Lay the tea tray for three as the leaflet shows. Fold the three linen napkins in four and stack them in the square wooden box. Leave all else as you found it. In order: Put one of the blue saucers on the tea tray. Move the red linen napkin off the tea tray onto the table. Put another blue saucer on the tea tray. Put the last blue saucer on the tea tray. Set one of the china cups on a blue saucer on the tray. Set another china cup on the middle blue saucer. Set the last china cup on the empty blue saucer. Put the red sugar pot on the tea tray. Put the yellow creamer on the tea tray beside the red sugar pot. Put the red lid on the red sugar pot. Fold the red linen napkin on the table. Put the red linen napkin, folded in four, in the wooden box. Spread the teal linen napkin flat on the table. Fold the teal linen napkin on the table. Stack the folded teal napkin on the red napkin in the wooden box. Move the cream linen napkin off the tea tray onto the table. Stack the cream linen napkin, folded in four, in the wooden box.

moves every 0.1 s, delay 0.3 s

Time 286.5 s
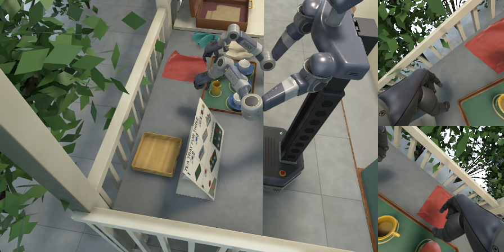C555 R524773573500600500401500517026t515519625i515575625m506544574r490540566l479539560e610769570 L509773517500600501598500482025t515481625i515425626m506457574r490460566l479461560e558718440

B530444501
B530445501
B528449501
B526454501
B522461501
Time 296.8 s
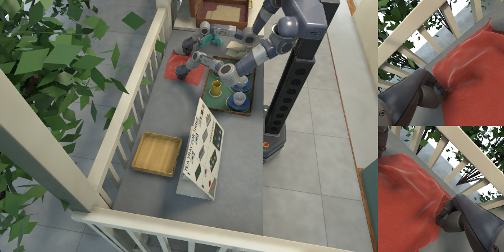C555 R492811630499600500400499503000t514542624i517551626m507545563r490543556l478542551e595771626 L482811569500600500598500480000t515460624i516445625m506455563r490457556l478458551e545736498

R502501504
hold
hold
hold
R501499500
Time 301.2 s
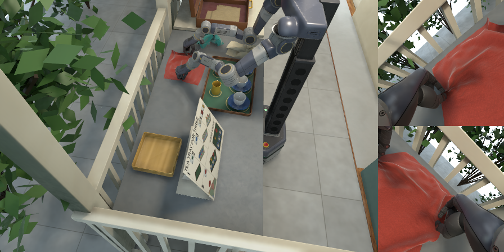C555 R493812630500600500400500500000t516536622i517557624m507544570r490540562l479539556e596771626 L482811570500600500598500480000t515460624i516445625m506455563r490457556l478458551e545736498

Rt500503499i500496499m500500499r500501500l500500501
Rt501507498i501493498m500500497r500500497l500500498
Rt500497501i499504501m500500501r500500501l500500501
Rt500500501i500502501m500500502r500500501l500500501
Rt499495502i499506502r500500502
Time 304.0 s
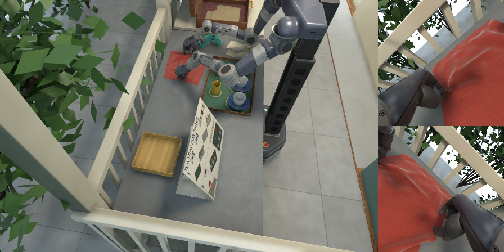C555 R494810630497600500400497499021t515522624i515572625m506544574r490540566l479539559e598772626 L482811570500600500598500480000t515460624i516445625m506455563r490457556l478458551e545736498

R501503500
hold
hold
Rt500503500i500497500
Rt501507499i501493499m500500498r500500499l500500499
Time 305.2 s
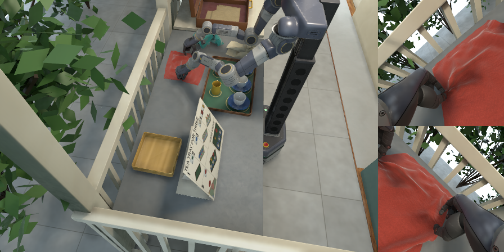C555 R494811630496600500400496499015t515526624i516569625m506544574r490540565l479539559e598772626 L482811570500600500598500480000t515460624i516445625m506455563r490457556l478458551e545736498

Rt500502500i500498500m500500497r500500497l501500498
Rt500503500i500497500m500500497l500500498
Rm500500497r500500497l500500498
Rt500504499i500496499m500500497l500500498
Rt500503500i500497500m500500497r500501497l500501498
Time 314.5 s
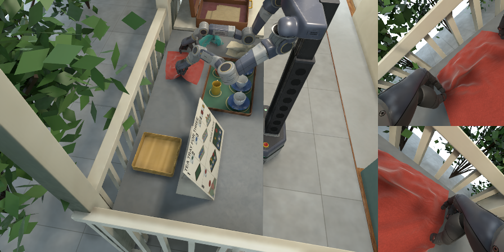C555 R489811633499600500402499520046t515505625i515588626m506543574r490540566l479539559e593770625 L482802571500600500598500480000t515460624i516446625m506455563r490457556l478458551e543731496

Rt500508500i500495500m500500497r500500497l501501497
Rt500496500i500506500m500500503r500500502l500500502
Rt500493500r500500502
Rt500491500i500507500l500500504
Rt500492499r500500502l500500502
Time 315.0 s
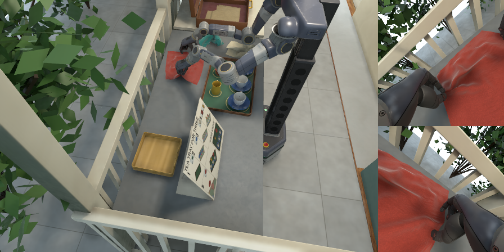C555 R489811633499600500402499520032t515514625i516578626m506543570r490540562l479540556e593770625 L482802571500600500598500480000t515460624i516446625m506455563r490457556l478458551e543731496

hold
Rt500501500i500499500
Rt500508501i500495500m500500499r500500499l500500499
Rt500513500i500490499m500500497r500500497l500500497
Rl501500497
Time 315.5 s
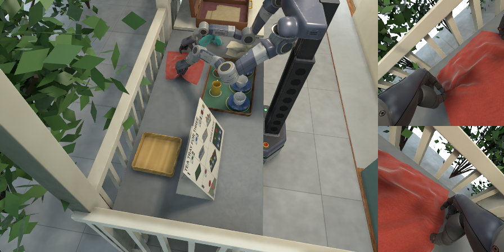C555 R489811633499600500402499520046t515504624i516586626m506543574r491540566l479539560e593770625 L482802571500600500598500480000t515460624i516446625m506455563r490457556l478458551e543731496

Rt500512499i500492499m500500497r500500497
Rt500498500i499505500m500500503r499500502l500500502
Rt500494501l500500502
Rt500492501r500500502
Rt500493500r500500502l500500501
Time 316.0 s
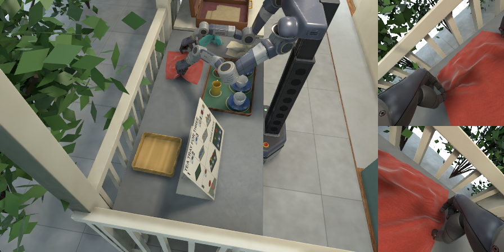C555 R490811633499600500402499520028t515517624i515576625m506543571r490540563l479539557e593770625 L482802571500600500598500480000t515460624i516446625m506455563r490457556l478458551e543731496

Rr500500501
Rt500499500i500499501
Rt501507500i501495500m500500499r500500499l500500499
Rt500502500i500499500m499500500r500500501l501500500
Rt500504500i500498500r500501500
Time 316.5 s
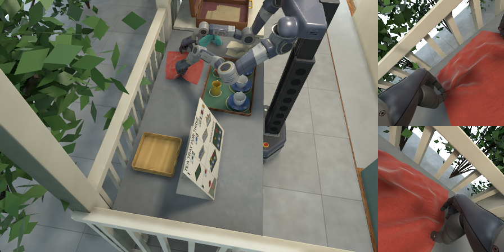C555 R489811633499600500402499520039t515509624i515582625m506543574r490540566l479539559e593770625 L482802571500600500598500480000t515460624i516446625m506455563r490457556l478458551e543731496

Rt500502500r500500501l500500501
Ri500497500
Rt500501500i500499500m501500500
Rt500503500i500497500r500500499
Rt500502500i500499500r500500499
Ri500498500
Rt501508499i501494499m500500498r500500499l501500498
Rt501512499i501490499m500500497r500500497l501500497
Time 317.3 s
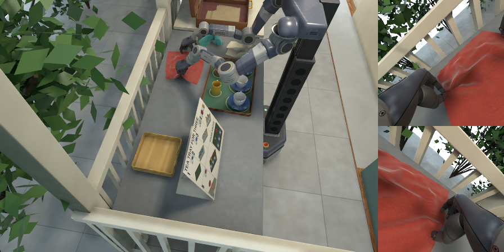C555 R490811633499600500402499520034t515512624i515577625m506543574r490540566l478539560e593770625 L482802571500600500598500480000t515460624i516446625m506455563r490457556l478458551e543731496

Rt501512499i501490499m500500497
Rt500499501i500506501m500500502r500500502l500500501
Ri499509501m500500502r500500502
Rt499493501m500500502r500500502
Rt499494501m500500501
Rt500494500r500500501
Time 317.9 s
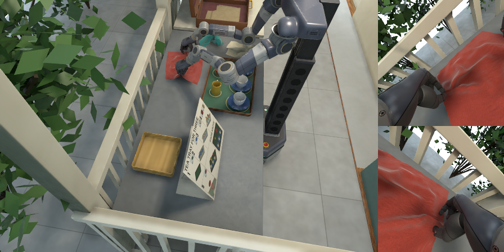C555 R489811633499600500402499520022t515521624i516572625m507543573r490540565l479539558e593770625 L482802571500600500598500480000t515460624i516446625m506455563r490457556l478458551e543731496

R501499500
hold
hold
Rt500501500
hold
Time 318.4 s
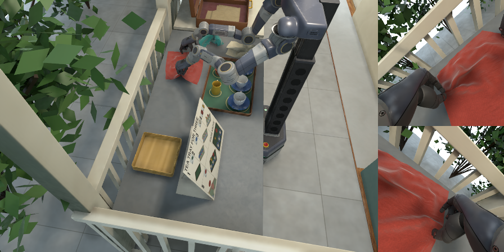C555 R489811633499600500402499520032t515513624i515577625m506543574r490540566l479539559e593770625 L482802571500600500598500480000t515460624i516446625m506455563r490457556l478458551e543731496

Rt500502500
R501501500t500502500
Rt500504500i500498500
R500501501i500496500m500500499r500500499
R499502501m499500500r500501500
R499502501t500502500i500498500
R499502501t500507499i500495499m500500499r500500499l500500499
R499502501t500504500i500497500m500500501r500499500l500500501
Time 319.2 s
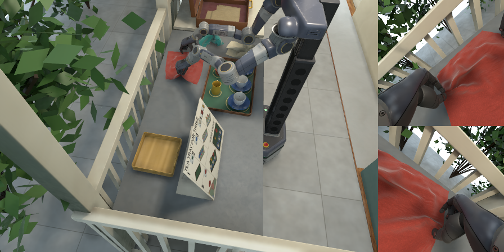C555 R489811633499600500402499520027t515516625i515574626m506543574r490540566l479539559e593770625 L482801571500600500598500480000t515460624i516446625m506455563r490457556l478458551e543731496

R499502501t500505500i500496500m500500501
R499501501t500504500r500500501l500500501
R499502501t500505500i500495500
R499502501t500505500
R499502501t501505500i500495500
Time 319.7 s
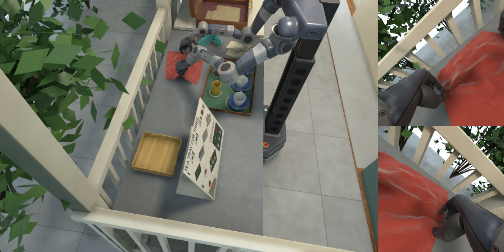C555 R488811633499600500402499520022t515520624i515570625m506543574r490540566l479539560e592769625 L482802571500600500598500480000t515460624i516446625m506455563r490457556l478458551e543731496

R499502501t501505500
R499502501t500505500i500496500
R499502501t500505500i500497500
R499502501t500506500
Rt500506500
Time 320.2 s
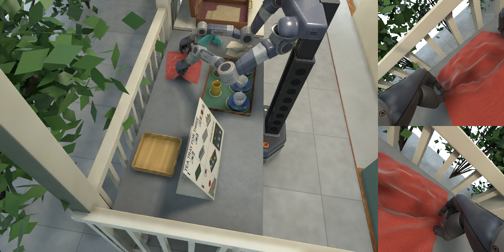C555 R486811633499600500402499520013t515525625i516563626m506543575r490540566l478539560e591769625 L483802571500600500598500480000t515460624i516446625m506455563r490457556l478458551e543731496

Rt500504499i500496499m500500499r500500499l501500499
Rt501508498i501491498m500500497r500500497l501500498
Rt500502500i499500500m500501500r499500500l501500500
Ri499503501m500500501r500500501l500500501
Rl500500501
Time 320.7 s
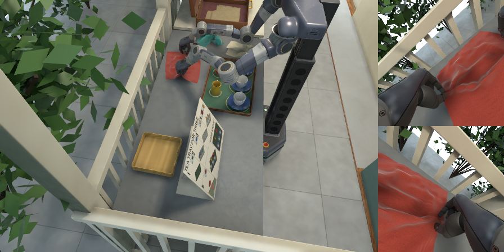C555 R486811634499600500402499520004t515532624i516558625m506543573r490540565l479539559e590769625 L482802571500600500598500480000t515460624i516446625m506455563r490457556l478458551e543731496

Rt500502500i500497500
Rt500504500i501495500
Ri501495500
Rt500504500i501495500
Rt500504500i500495500
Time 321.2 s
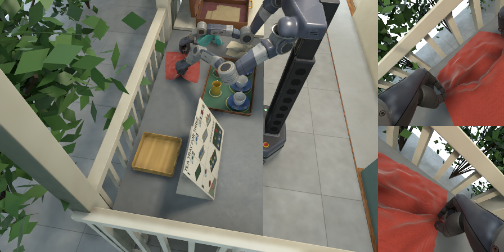C555 R486811634499600500402499520000t515536624i516557626m506543574r490540566l479539560e590769625 L482802571500600500598500480000t515460624i516446625m506455563r490457556l478458551e543731496

Rt500504500i501494499
Rt500505500i501493498
Rt500507500i501493498
Rt501506498
Rt501511496i502489496m500500497r500500498l500500498
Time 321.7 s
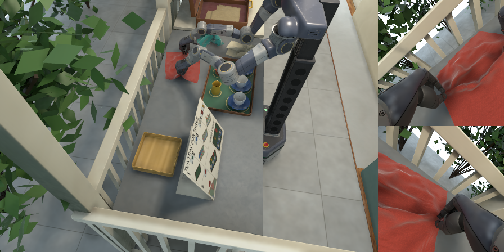C555 R486811633499600500402499520000t515537625i517553626m506543574r490540566l479539560e590769625 L482802571500600500598500480000t515460624i516446625m506455563r490457556l478458551e543731496

Rt501514495i502486495r500500497
Ri502487495m500500497l501500497
Rm500500497r500500497
Rm500500497r500500497l501501497
Rm500500497r500500497
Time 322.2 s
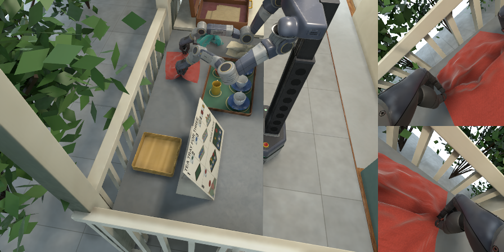C555 R486811633499600500402499520000t515537625i516552626m506543571r490540564l479539558e590769625 L482802571500600500598500480000t515460624i516446625m506455563r490457556l478458551e543731496

Rm500500497r500500497l500500498
R502501500m500500497r500500497l500500498
R502500500m500500497l500500498
R503498500m500500497r499501498l500501498
R504495499
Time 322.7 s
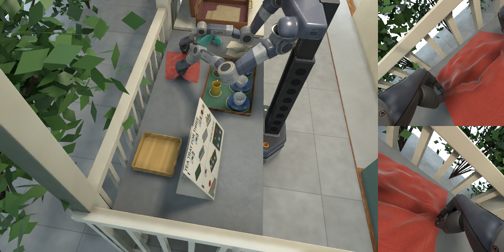C555 R486811633499600500402499520000t515538625i516552626m506543566r491540559l479540554e590769625 L482802571500600500598500480000t515460624i516446625m506455563r490457556l478458551e543731496

R504491499m500501498l500501499
R503489499r500501499l500501499
R504488498m500501499
R504488498r500501499l500501499
R504490499r500502499
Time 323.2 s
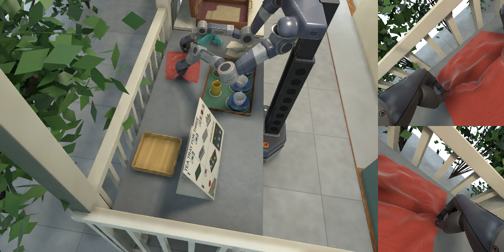C555 R487808633499600500402499520000t515538625i516552626m506544563r490541557l478541552e591769625 L482802571500600500598500480000t515460624i516446625m506455563r490457556l478458551e543731496

R503493500
hold
hold
hold
R501499500 L501499500
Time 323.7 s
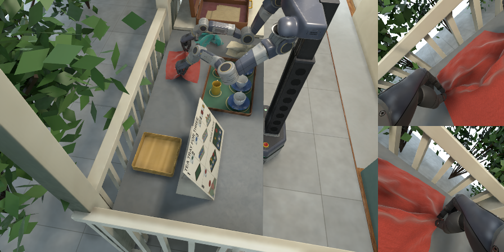C555 R488804633499600500402499520000t515538625i516552626m506545563r490543556l478542551e591769625 L482802571500600500598500480000t515460624i516446625m506455563r490457556l478458551e543731496

R501496500 L500497500
R502492500500499501500 L499493500500499501500
R503486500 L498489501500499502500
R504482500500499502500 L497485501500499503500
R502478499501498503500 L496482501501499503500
R502478500501498502500 L495480501501499503500
R498477501500499503500 L493480501500499503500e496490501
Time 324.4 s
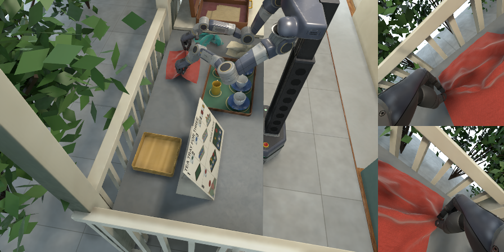C555 R489800632498600500402498519000t515538625i516552626m506545563r490543556l478542551e592769625 L481798571499600500598501481000t515460624i516446625m506455563r490457556l478458551e543730496

R494477501500500503500 L491479502500499504500e495489502
R490477502501500503500 L489478503501499504500e495490503
R489478502501500504500 L488478503501500504500
R488478502500500504500 L488478502501500504500
R488478502500500504500 L488478501501500504500
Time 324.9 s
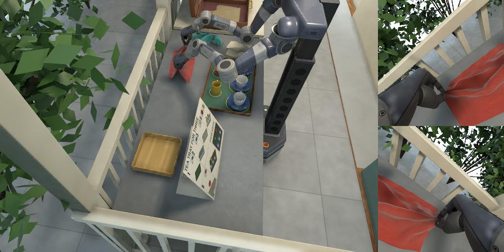C555 R487787633492600501402492517000t515538625i516552626m506545563r490543556l478542551e588768625 L477787572492600501598508483000t515460624i516446625m506455563r490457556l478458551e541725496

R489479503501500504500 L489478501500500504500
R490480502501500504500 L490481502500500503500
R493485501500500503500 L492485502500500503500
R496491501500500502500 L496490501e498494502
R499496501 Le498495502
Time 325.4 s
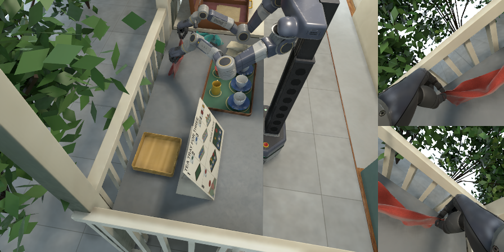C555 R480776634485599503403485517000t515538625i516552626m506545563r490543556l478542551e582764626 L469776573485599503597515483000t515459624i516446625m506455563r490457556l478458551e540721497

hold
R501499500 L501499500
hold
hold
hold
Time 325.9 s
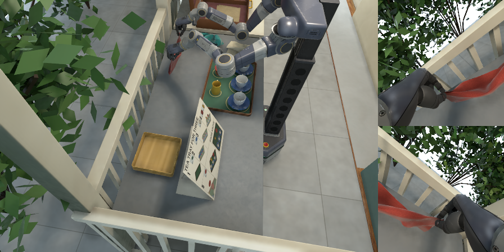C555 R478773634483598503403483517000t515538625i516552626m506545563r490543556l478542551e581763626 L467772573483599503597517483000t515459624i516446625m506455563r490457556l478458551e539719497

hold
hold
hold
hold
hold
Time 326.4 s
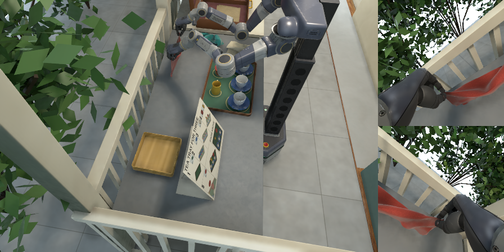C555 R478772634483598503403482517000t515538625i516552626m506545563r490543556l478542551e581763626 L467772573483599503597517483000t515459623i516446625m506455563r490457556l478458551e539719497

hold
hold
hold
hold
hold
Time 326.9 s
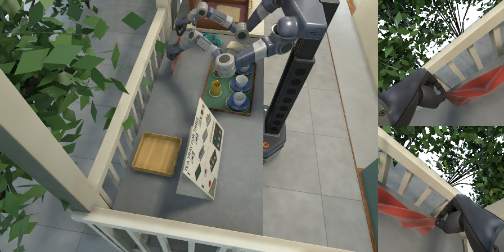C555 R478773634483598503403483517000t515538625i516552626m506545563r490543556l478542551e581763626 L467772573483599503597517483000t515459623i516446625m506455563r490457556l478458551e539719497

hold
hold
hold
hold
R499501501 L499501500501500501500
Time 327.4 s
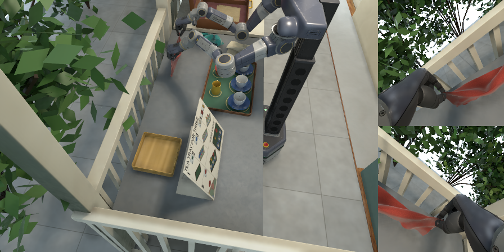C555 R478773634483598503403483517000t515538625i516552626m506545563r490543556l478542551e581763626 L467772573483599503597517483000t515459623i516446625m506455563r490457556l478458551e539719497

R497504501500500501500 L496504500
R494507502500500502500 L494508500500500502500
R493511503501500503500 L493511501500500502500
R497513502 L497513500500500502500
R503514501500500502500 L503514498500500503500
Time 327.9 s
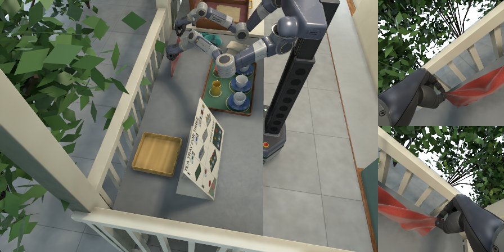C555 R476774635482598503403482517000t515538625i516552626m506545563r490543556l478542551e581763626 L466774573482598503597518483000t515459623i516446625m506455563r490457556l478458551e539720498

R510515499500500502500 L509514498
R514515498500500502500 L514515498
R516514498 L516514498500500501500e505509495
R517513498500500501500 L517513497e506508493
R517513498 L517513497500500501500e507510494
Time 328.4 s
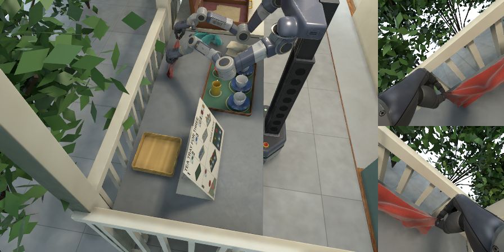C555 R477782635478598504404478516000t515538625i516552626m506545563r490543556l478542551e587767626 L466782573478598504596522483000t515459623i516446625m506455563r490457556l478458551e541726497

R517513498 L517513498e507510494
R518513498500500501500 L518513498500500501500e507510494
R517512497 L518512498
R517512497 L517513497
R517513498 L517513498500500501500
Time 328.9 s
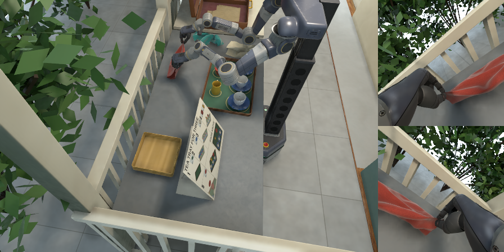C555 R486789634477597504404476516000t515538625i516552626m506545563r490543556l478542551e598772625 L475789571477597504596523483000t515459623i516446625m506455563r490457556l478458551e545732493

R517514498500500501500 L517513498
R517514498 L517513498
R517514497 L516513497e508509496
R516513497 L517514498500500501500e507508497
R516514498 L517514498
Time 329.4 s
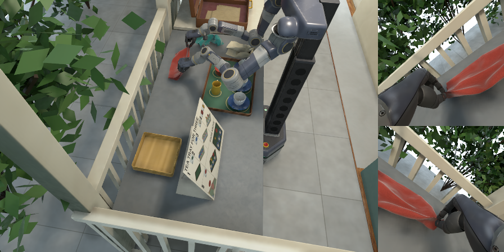C555 R495798632475597504405475516000t515538625i516552626m506545563r490543556l478542551e609776625 L485797570475597504595525483000t515459623i516446625m506455563r490457556l478458551e550738490

R517514498501500501500 L517514498
R517513498 L517513498
R517512498 L517512497
R516510498 L517511497
R515509497 L515509498
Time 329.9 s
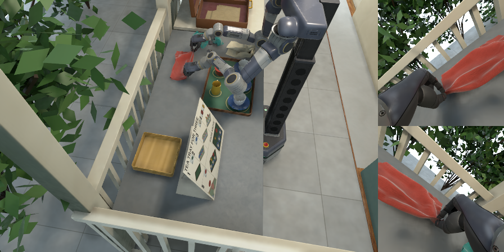C555 R503805631474597505405474516000t515538625i516552626m506545563r490543556l478542551e619777625 L492805568475597504595526483000t515459623i516446625m506455563r490457556l478458551e555744488

R512507498 L512507499e504503498
R508504499 L508504499
R504501500
L502500500
R501500500 L501499500
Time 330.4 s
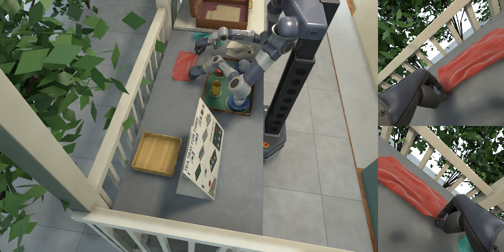C555 R511810629474596505405474516000t515538625i516552626m506545563r490543556l478542551e627778625 L500810567474597504595526483000t515459623i516446625m506455563r490457556l478458551e559747486

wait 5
Rt501512496i502489496m500500501r500500501l500500501 Lt501494498i501506498l500500501
Rt501507497i501495498m500499505r500498503l500500502 Lt500498499i500502499m500501504r500502504
Rt500500499i499503500m500499509r500498505l501497505 Lt500503500i500498500m500503506r500504506l501501504
Rt500498499i499506500m500501508r500498508l501497507 Lt500505501i499497501m500501506r500502505l501502505
Ri499506500m500500506 Lt500505501i499497501
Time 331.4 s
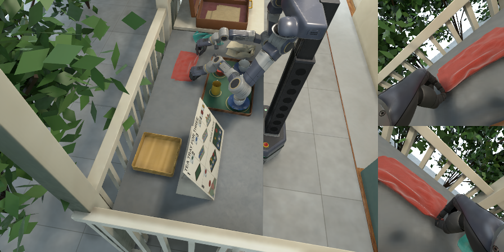C555 R511810629474597505405474516000t515538625i517552626m506544564r490542557l478542552e627778625 L500810567475597504595526483000t515459623i516445625m506455564r490457557l478458552e559747486

Rt500498500r500500504l500500504 Lm500500502r500500502
Rr500500502 Lt500501500m500500502r500500502l500500502
Rm500500501 Lm500500502r500500502
Rt500497500i500503500 Lt500503500i500497500m500500502r500500502l500500502
Lm500500502r500500502
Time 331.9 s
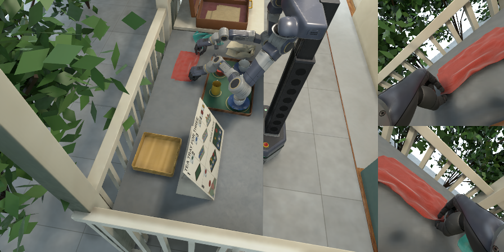C555 R511810629474597505405474516001t515536624i516558626m506544574r490540566l478539560e627778625 L500810567475597504595526483000t515464624i516442626m506457572r490460564l478460558e559747486

Lm500500502
Ll500501501
Rt500497500i499503500 Lt500503500i499497500
hold
Ll501500500
hold
R502499500t501497500i500504500 Lt501504500i500497500
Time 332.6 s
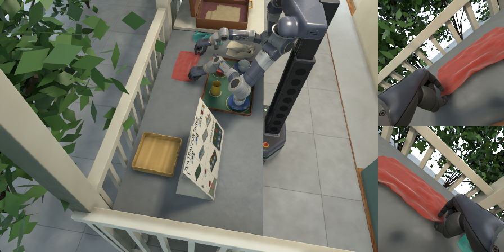C555 R511810629474597505405474516008t515530624i515563625m506544574r490540566l478539560e627778625 L500810567475597504595526483007t515469624i515437626m507457574r490460566l478461559e559747486

L502499500
R504498500t500496500i500504500 L504498499t501505500i500496500
R506497500499500499500 L506497498500500499500t500504500
R507494500t500497500i500503500 L507494498i500497500
R508490501500500498500 L508490498500500498500
R510484502500500497500t500497500i500504500 L508484496499500497500t500503500i500496500
